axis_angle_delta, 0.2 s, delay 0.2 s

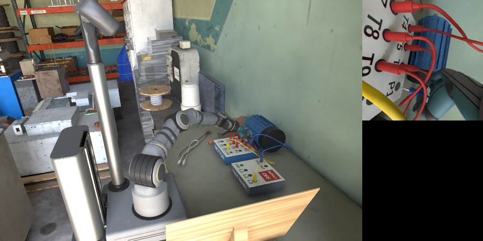R 628 309 102, 41 -62 -67, 86 51 5, 2, tips 14 28 91, 16 46 92, 6 38 52. Base. Camera 35 -741 764, 19 89 -41, 97 -23 -6

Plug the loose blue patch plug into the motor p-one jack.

position: 0.1 0.0 -0.5; gripper: 0.0; thumb: 0.2 1.2 -0.6; index: 0.2 -1.2 -0.7; middle: 0.0 0.0 0.0
